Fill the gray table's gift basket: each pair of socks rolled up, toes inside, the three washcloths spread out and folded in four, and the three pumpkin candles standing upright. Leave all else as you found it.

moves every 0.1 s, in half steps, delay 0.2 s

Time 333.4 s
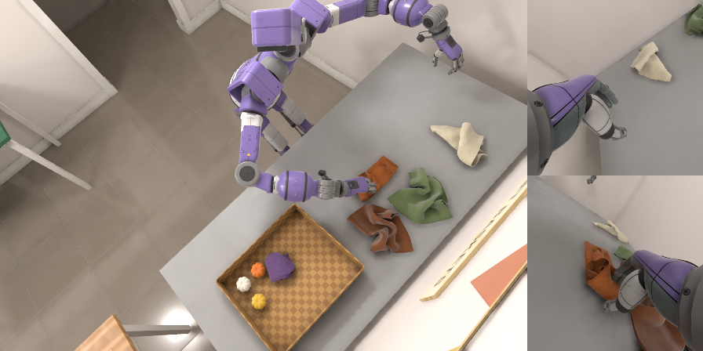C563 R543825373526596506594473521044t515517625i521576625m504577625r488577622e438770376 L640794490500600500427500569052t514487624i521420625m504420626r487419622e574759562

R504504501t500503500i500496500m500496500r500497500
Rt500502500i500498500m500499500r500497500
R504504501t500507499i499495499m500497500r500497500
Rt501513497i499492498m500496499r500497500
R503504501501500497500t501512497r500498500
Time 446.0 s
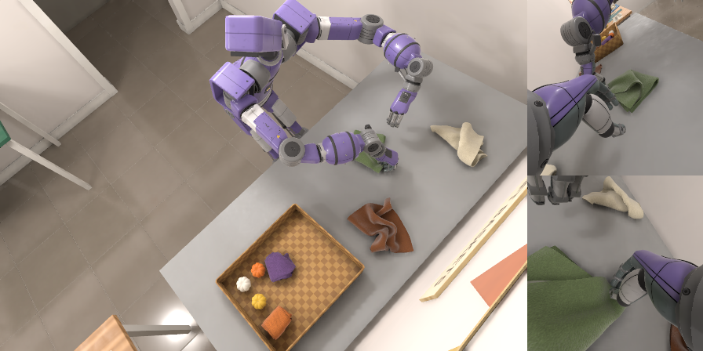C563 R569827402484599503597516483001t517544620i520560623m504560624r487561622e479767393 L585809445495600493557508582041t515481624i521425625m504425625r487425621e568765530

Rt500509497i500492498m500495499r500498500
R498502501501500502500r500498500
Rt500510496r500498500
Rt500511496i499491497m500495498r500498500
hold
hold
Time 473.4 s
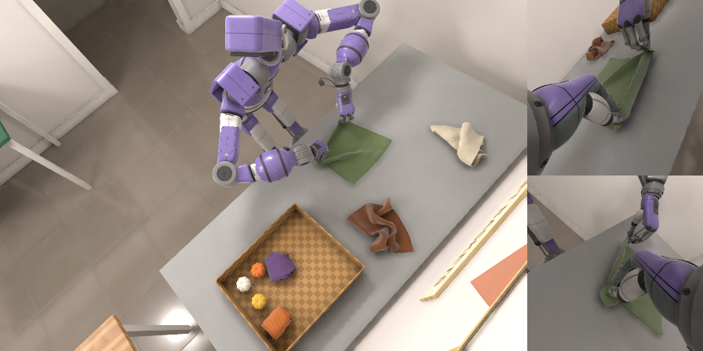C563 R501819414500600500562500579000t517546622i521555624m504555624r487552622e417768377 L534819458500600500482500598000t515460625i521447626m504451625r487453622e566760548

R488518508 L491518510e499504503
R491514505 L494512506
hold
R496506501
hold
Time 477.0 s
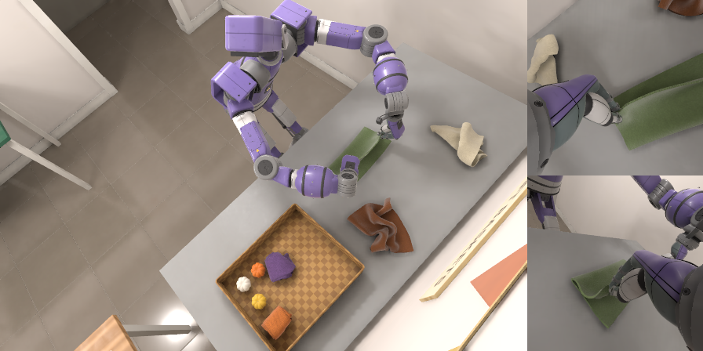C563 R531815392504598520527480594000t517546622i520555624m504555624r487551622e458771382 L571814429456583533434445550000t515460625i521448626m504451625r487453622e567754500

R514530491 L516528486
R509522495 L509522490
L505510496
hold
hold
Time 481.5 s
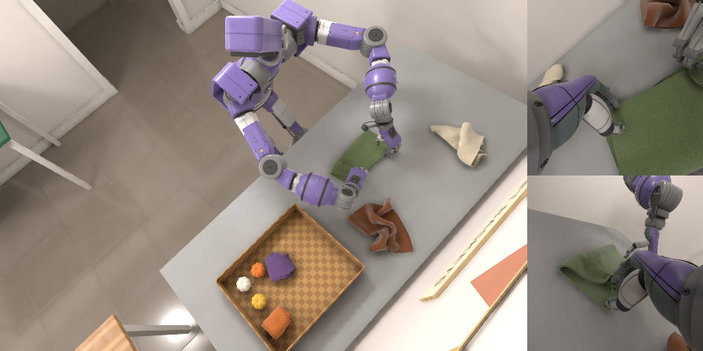C563 R539825385514596525548471583032t515523624i522570625m504570625r487571622e460776385 L572824420482597518431475568032t515477624i521430625m504430625r487429622e567757503

hold
Ri500501500
Rm501500500
L501504504501500502500
L502506506
Rt501499500m499500500 L503506509
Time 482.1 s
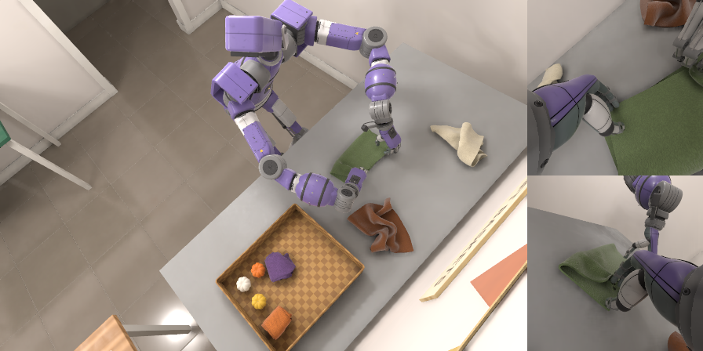C563 R539825385515596525547471583032t515523624i521570625m504570625r487571622e460776385 L572824420482597518431475568032t515477624i521430625m504430625r487429622e567757503

L504502511
L504502513
L506502513
Rt500499500m501500500 L506502513i500500501
L506500511
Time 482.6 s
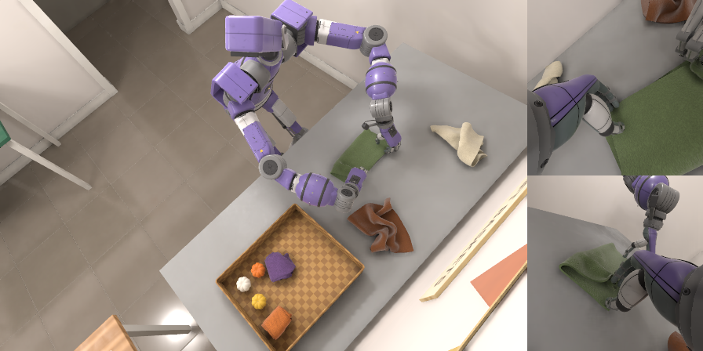C563 R539825385515596525547471583032t515523624i521571625m503571625r487571622e460776385 L573825422482597518432475568032t515477624i521430625m504430625r487429622e568757505

L504500511e503492509
L504500513
hold
Rt500498501i499499500
Rm500499500
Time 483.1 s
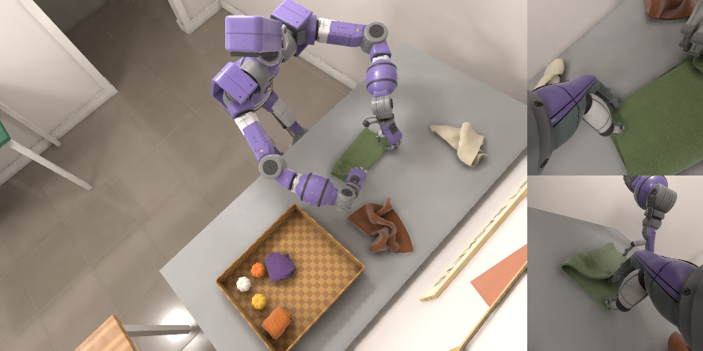C563 R539826386515596525547471583032t515524624i521571625m504571625r487571622e460776385 L574825425482597518432474568032t515477624i521430626m504430625r487429622e568756508

Li500501499
Rt500497500
R500500500499500503500
R499494498488500508500 L500504500
R497486497477502514500i500499500e488474483 L502506499
R493486492477504514500t500499500 L500506500i500499500
R489490487482504510500t500501500 L500504500
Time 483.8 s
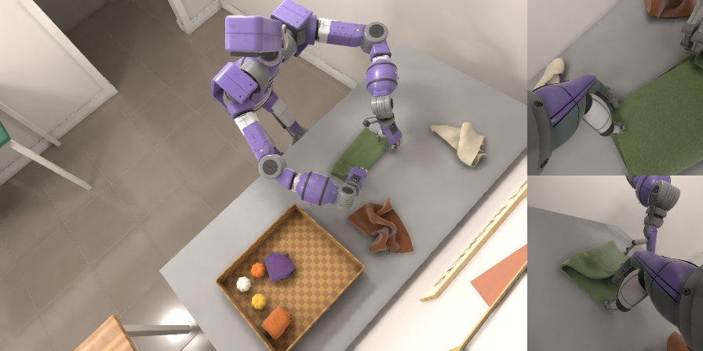C563 R539825385511597520548477585033t515522624i521571625m504570625r487571622e460775385 L574826425482597518432474568031t515477624i521431625m504430625r487429622e568757508

R488496483488504508500t500502500 L500504500
R485496480490506508500 Li499498501
R483498480491506505500 Lm500498501
R484498478491506505500
R484498478493506504500
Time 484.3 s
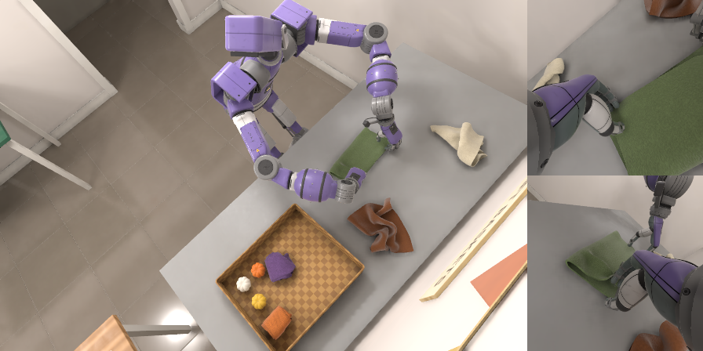C563 R535823381503600506554494584032t515523624i521570625m504570625r487571622e457771381 L574826425482597518432475568031t515477624i521431625m504431625r487429622e568757508

R485498480493506504500i501500500 Li500497501m500498501
R483498480493506504500 Li501497501
R482498479494506506500
R482496479493504504500 Lm500497501
R482496479493504504500i499500500
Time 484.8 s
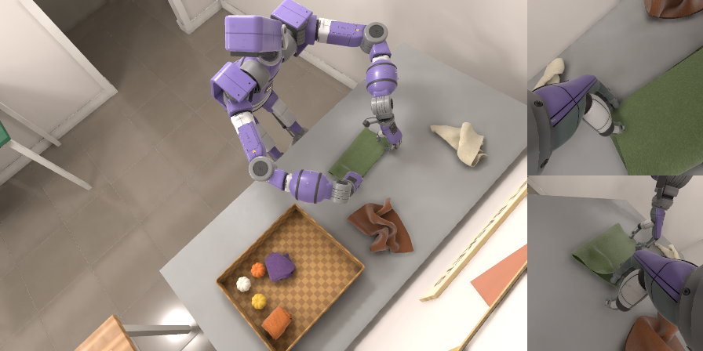C563 R530822375499600499558502581032t515523624i522570625m504570625r487571622e452769379 L574826425482597518431475568031t515477624i521431626m504430625r487429622e568757508

R482496479493506504500
R485498482495504504500 Li500496500
R490500489497502503500
R496500495
hold
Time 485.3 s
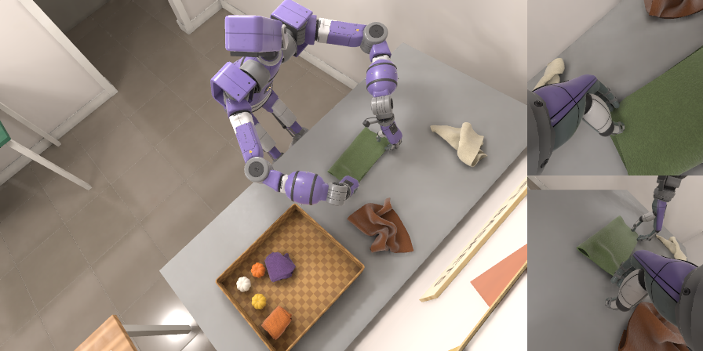C563 R526821370495600494561508579032t515523624i521570625m504570625r487571622e449767378 L574826425482597518431475568032t515477624i521430625m504430625r487429622e568757508

hold
R503498501t500497500i500503500m500503500r500503500 L500498500t500503500i500494500m499494500r500497500
R503494503t500492500i500508500m500508500r500508500 L500492500500500500500t500509500i500487500m499487500r500492500
R504488505t500489500i500511500m500511500r500510500 L498482501500502500500t500511500i500484500m500483500r500490500
R506484506t500492500m500508500 L496472501497504499500i500487499m500486499
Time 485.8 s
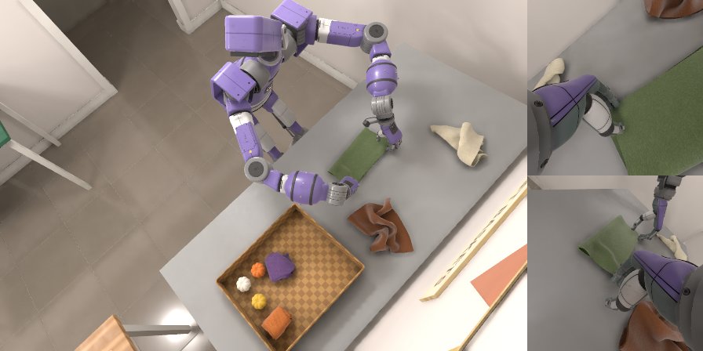C563 R526821370494600493561509579035t515522624i521572625m504572625r487573622e449767378 L574825425482597518431475568037t514478624i521426625m504427625r487427622e568757508

R510482511501502497500 L492468501497510497500i500496500m500495500
R511484515e501490497 L488472502497518497500i500504500m500504500
R512488517501502497500 L480480503494526496500i500506500m500506500
R514492516501502497500 L475486502492530494500m500505500
R515496520503502497500 L474492505491534492500i500502500
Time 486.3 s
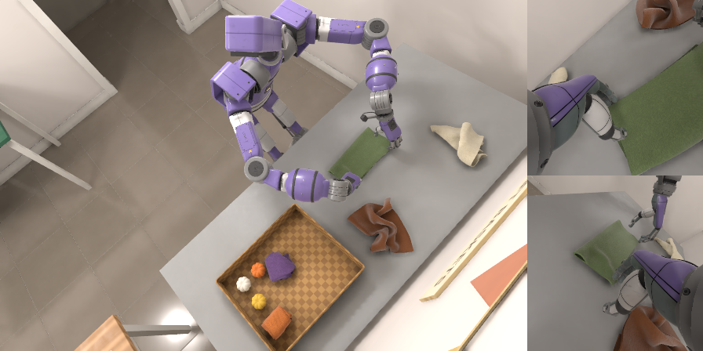C563 R528817372495600494562508578054t515512624i521581625m504582625r487581622e449766377 L572819426486597517438478575058t514488624i521416625m504415625r487418622e569754510

R515496518503502497500 L472492503491536492500
R515498518501504497500 L472494503491536492500
R515498518501504496500 L472494503491536492500e503494522
R515496520503502495500 L472494505493536492500e503494522
R515496518503502495500 L472492505493538492500e503494520
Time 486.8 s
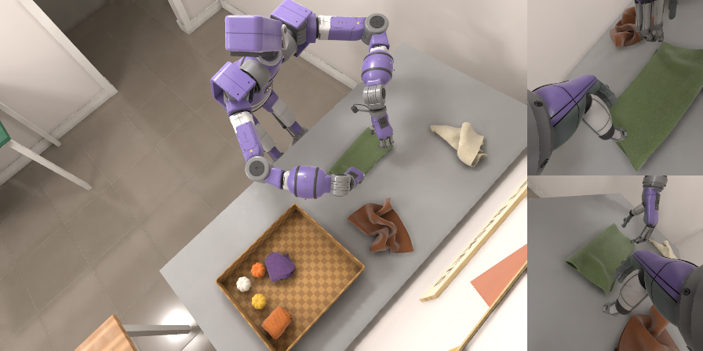C563 R532816377498600495564505577054t515512624i521581625m504582625r487581622e450766378 L565816426497599512463488592055t514488624i521419625m504419625r487418622e570754516

R515496518 L474492505492536494500e502494518
R515498518501504497500 L474494505492536494500
R517498520501504497500 L472496503491536492500
R518500523501504496500 L471498501494536494500
R520500529 L470500498494536494500
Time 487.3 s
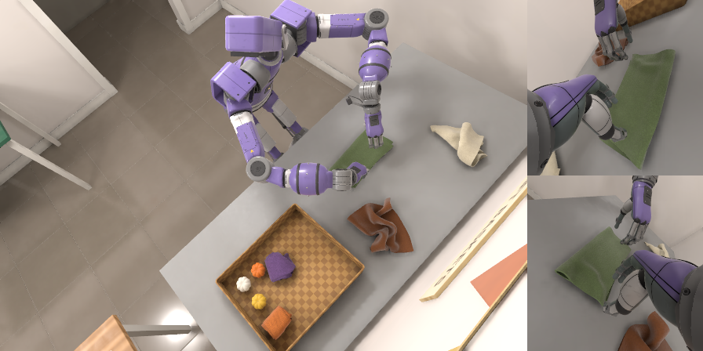C563 R536815382501600497566502575054t515512624i521581625m504582625r487581622e450767378 L559815427507600504495497600055t514488624i521419625m504419625r487418622e571752521

R522502533501502497500 L468502494494538496500
R527504535 L468506492496536495500
R528506539499502498500e519500506 L467506490498538494500
R529504541499504498500 L466506488498538494500
R529504541 L466506488499538496500
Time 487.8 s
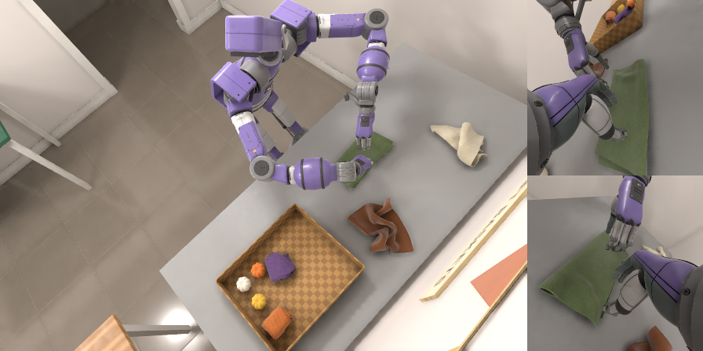C563 R542816390503600498568500574054t515512624i521581625m504582625r487581622e453768379 L551815425513599495527501596055t514488624i521419625m504419625r487418622e571753522

R529506541497502499500 L465508489497538497500
R529506541497502499500 L466508488496536495500
R526506540 L469510489498534494500e497500473
R522510535499502498500 L473514490499530496500
R517514526 L478516492499524498500
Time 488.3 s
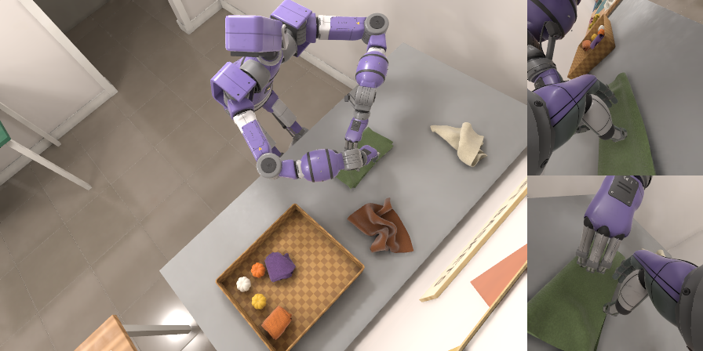C563 R549817401504600496569500572054t515512624i521581625m504582625r487581622e459769382 L542817422515598488558501582055t514488624i521419625m504419625r487418622e570754516

R512516517499502498500 L485518494499516498500
R507516508 L492514496
R503512503 L497512499
R500506500 L500506500500500500500
hold
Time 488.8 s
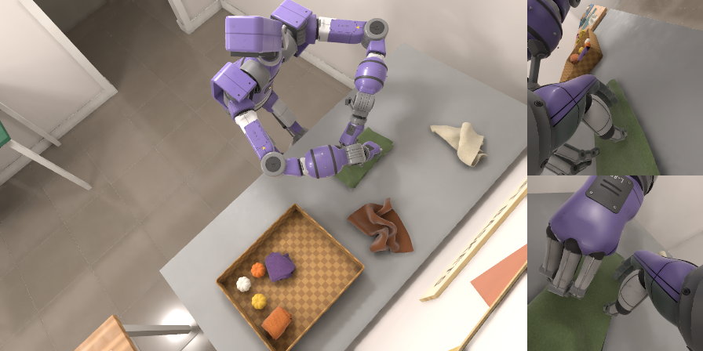C563 R553820406505600495570500571054t515512624i521581625m504582625r487581622e462771384 L538821420515598486570500572055t514488624i521419625m504419625r487418622e569755512

L500500500
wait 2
R500504500 L502504499499500503500
R500510500 L504510499
R500516500502500499500 L504514499499500504500
R499520498 L503516497500502506500
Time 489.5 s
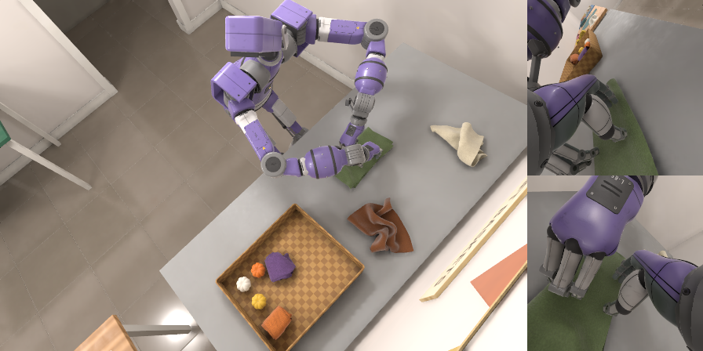C563 R553821406505600495570500571054t515512624i521581625m504582625r487581622e462772384 L538822420514598485570501572055t514488624i521419625m504419625r487418622e569756512

R501520497503500501500 L503516497
R502514499503500501500 L504512499499500504500
R500506500 L502506499
L502504499500500500500
hold
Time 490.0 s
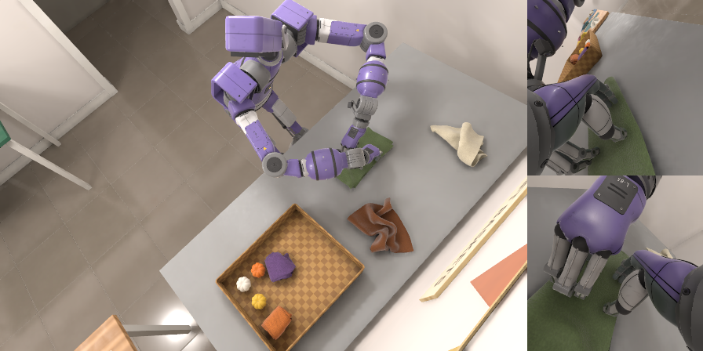C563 R553826406505600497570499571054t515512624i521581625m504582625r487581622e463774385 L539825420510598485570504571055t514488624i521419625m504419625r487418622e569760512

L500500500
hold
R500502500 L500502500
R500504500 L500504500
L500504500
L500504500
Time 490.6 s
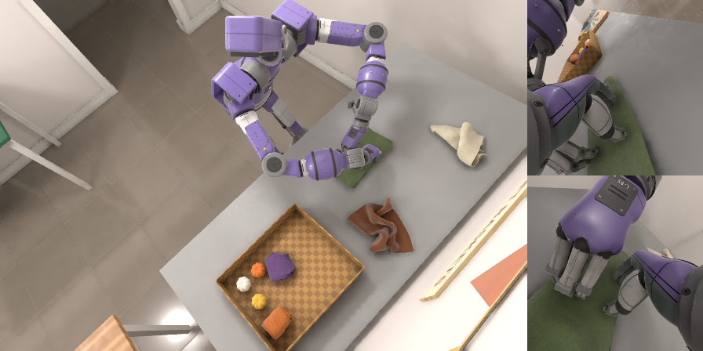C563 R553826406505600497570498571054t515512624i521582625m504582625r487581622e463774385 L539826420510598485570504571055t514488624i521419625m504419625r487418622e569760512

R500504500 Lt501499500
Rt500504500i500497500m500497500r500497500 Lt501497500i500503500m500503500r500503500
R500504500t500506500i500495500m500495500r500495500 L502504499t501495500i500505500m500505500r500505500
R500504500m500495500r500495500 Lr500505500
Rt500505500i500495500m500495500r500495500 Lt500495500i500505500m500505500r500505500
